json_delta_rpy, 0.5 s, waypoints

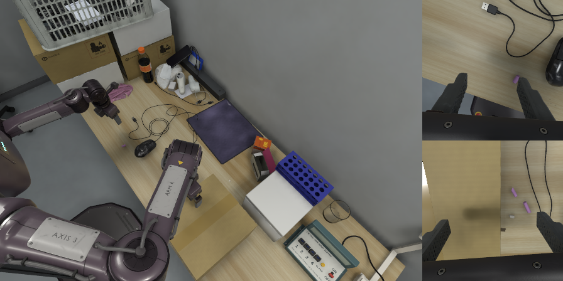R 449 -312 234, 0 0 -100, 0 100 0, 110. L 441 212 151, 9 7 -99, 21 -98 -5, 63. Base. Camera 289 -575 1080, 37 37 -85, 74 -68 3

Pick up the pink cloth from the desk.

{"right": {"position": {"x": 0.6, "y": -0.6, "z": -0.3}}, "left": {"position": {"x": -51.7, "y": 138.8, "z": -10.5}, "rotation": {"roll": 3.7, "pitch": -7.3, "yaw": 13.9}, "grip": 0.51}}
